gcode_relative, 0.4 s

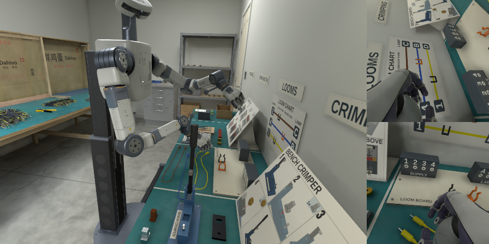R 441 87 841, 14 43 -89, 95 -31 0, 10, tips 18 29 106, 18 65 108, 6 43 74, -10 40 66, -22 39 60. L 619 137 1081, 58 20 -79, -34 94 -1, 10, tips 17 -29 106, 18 -65 108, 6 -43 74, -10 -40 66, -21 -40 59. Base. Camera 476 -953 1333, -15 94 -31, 99 17 4

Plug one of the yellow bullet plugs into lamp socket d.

T1 G91 G1 X5.2 Y2.4 Z-5.5 A0.0 B0.0 C3.0 S10.6
T2 G91 G1 X0.5 Y-0.1 Z-0.7 A0.5 B-0.1 C-0.2 S10.2
